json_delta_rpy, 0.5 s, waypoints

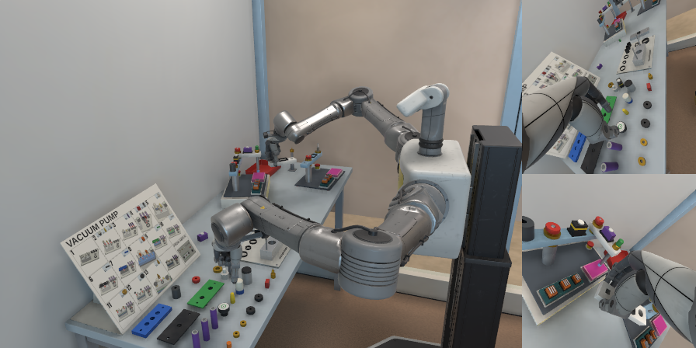R 669 -427 957, 0 0 -100, 63 -77 0, 28, tips 15 28 134, 25 71 135, 7 72 135, -11 47 60. L 545 377 932, 0 0 -100, -59 81 0, 18, tips 15 -27 134, 17 -75 135, 7 -47 80, -11 -44 71. Base. Camera 145 1240 1583, 31 -88 -36, -95 -31 -5

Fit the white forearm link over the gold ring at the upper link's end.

{"right": {"position": {"x": -54.3, "y": -123.1, "z": 10.0}, "rotation": {"roll": -0.3, "pitch": 0.8, "yaw": -18.7}, "grip": 0.14, "thumb": {"thumb_x": 3.9, "thumb_y": 36.1, "thumb_z": -14.1}, "index": {"index_x": -2.8, "index_y": -18.4, "index_z": -6.8}, "middle": {"middle_x": -1.5, "middle_y": -18.5, "middle_z": -8.2}, "ring": {"ring_x": 0.0, "ring_y": -0.7, "ring_z": 0.3}}, "left": {"position": {"x": 0.5, "y": 0.3, "z": -0.4}, "rotation": {"roll": 0.1, "pitch": 0.0, "yaw": 0.0}, "grip": 0.18, "thumb": {"thumb_x": -0.1, "thumb_y": 0.0, "thumb_z": -0.9}, "index": {"index_x": -0.1, "index_y": -0.2, "index_z": 0.7}, "middle": {"middle_x": 0.0, "middle_y": -0.1, "middle_z": 0.2}, "ring": {"ring_x": 0.0, "ring_y": 0.0, "ring_z": 0.1}}, "base": {"forward": 0.1, "left": 0.0, "turn_left": 0.0}}
